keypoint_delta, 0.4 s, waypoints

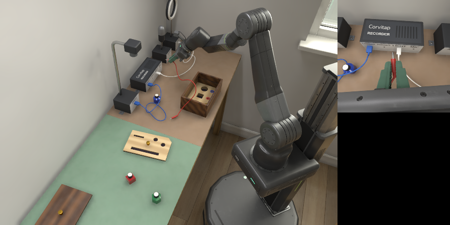R 15 958 1265, -60 77 21, 26 -5 96, 8. Base. Camera 1133, 0 74 68, 100 0 0

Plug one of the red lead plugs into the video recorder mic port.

R494585551506502515507505499 B500500500
